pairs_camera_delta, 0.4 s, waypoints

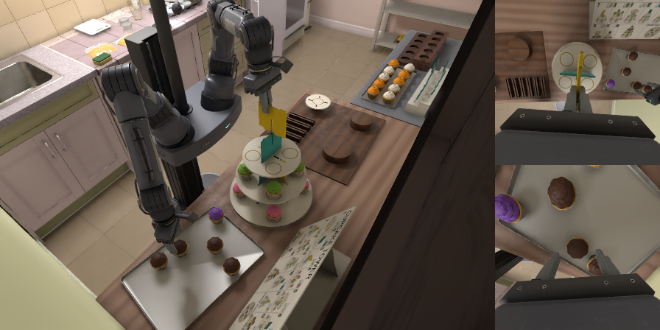R -227 239 1017, 8 68 73, -10 73 -67, 69. L 59 -171 954, 17 75 64, -67 56 -48, 4. Base. Camera 988, -4 -68 -73

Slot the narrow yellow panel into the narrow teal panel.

R: position x=+0 y=+0 z=+0 | L: position x=+2 y=+32 z=+34 grip=-4 | base forward=+0 left=+0 turn_left=+0.0
